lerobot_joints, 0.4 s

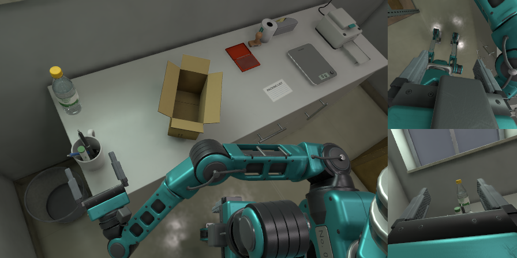R joints 96 -1 -139 60 -150 115 129, 626 -219 222, 45 -83 32, -86 -50 -11, 94. L joints 127 5 -85 82 -54 102 -97, 344 -48 355, 0 0 -100, 0 -100 0, 94. Torso joints 140. Camera 489 -23 851, -17 -44 -88, -98 0 18
{"right_j1.pos": 96.0, "right_j2.pos": -0.7, "right_j3.pos": -139.1, "right_j4.pos": 60.4, "right_j5.pos": -149.7, "right_j6.pos": 115.0, "right_j7.pos": 129.5, "right_grip.pos": 100, "left_j1.pos": 127.1, "left_j2.pos": 5.2, "left_j3.pos": -85.0, "left_j4.pos": 82.5, "left_j5.pos": -53.7, "left_j6.pos": 101.6, "left_j7.pos": -97.2, "left_grip.pos": 100, "t1.pos": 139.7}

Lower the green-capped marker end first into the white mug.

{"done": true}
